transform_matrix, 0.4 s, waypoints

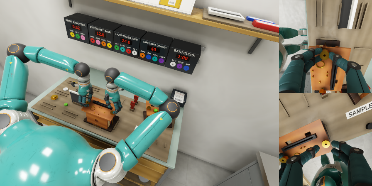R 386 -85 183, 1 0 -100, -34 -94 0, 30, tips 0 -24 145, 12 23 147, -12 23 146. L 387 82 153, 0 0 -100, 100 0 0, 15, tips 0 16 145, 12 -16 146, -12 -16 146. Base. Camera -101 -327 823, 72 15 -68, 32 -94 13
right matrix: 0.942 -0.336 0.008 0.386 -0.336 -0.942 -0.005 -0.085 0.009 0.002 -1.000 0.183; gripper: 0.030; thumb: 0.000 -0.024 0.145; index: 0.012 0.023 0.147; middle: -0.012 0.023 0.146
left matrix: 0.003 1.000 -0.005 0.387 1.000 -0.003 -0.002 0.082 -0.003 -0.005 -1.000 0.153; gripper: 0.015; thumb: 0.000 0.016 0.145; index: 0.012 -0.016 0.146; middle: -0.012 -0.016 0.146
base: 0.000 0.000 0.000

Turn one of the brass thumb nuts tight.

right matrix: 0.964 -0.264 0.009 0.385 -0.264 -0.964 -0.003 -0.085 0.010 0.000 -1.000 0.154
left matrix: 0.002 1.000 -0.004 0.387 1.000 -0.002 -0.003 0.082 -0.003 -0.004 -1.000 0.153; gripper: 0.000; thumb: 0.000 0.007 0.141; index: 0.012 -0.007 0.143; middle: -0.012 -0.006 0.142
